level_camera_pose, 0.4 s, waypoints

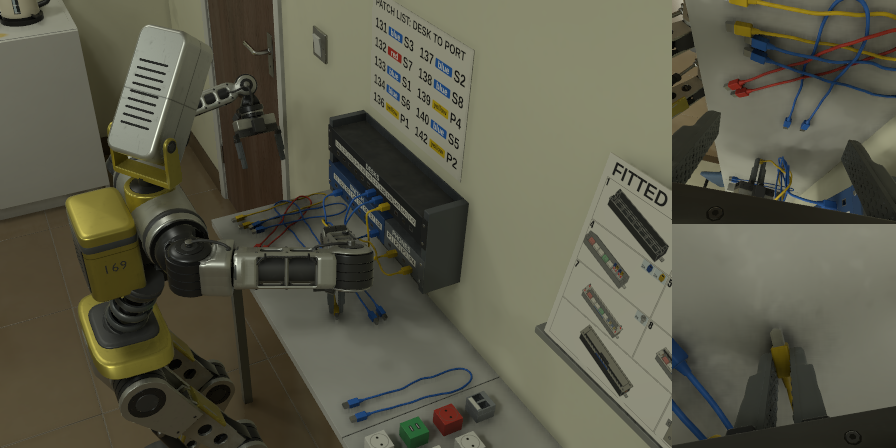R -5 1223 1396, 0 100 2, -100 0 -9, 12. L -206 1060 1826, 23 85 -48, 90 0 43, 100. Base. Camera 1245, 0 57 82, 100 0 0
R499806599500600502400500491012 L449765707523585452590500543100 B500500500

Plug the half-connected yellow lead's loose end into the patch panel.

R501798595510599510402511486000 L448765707
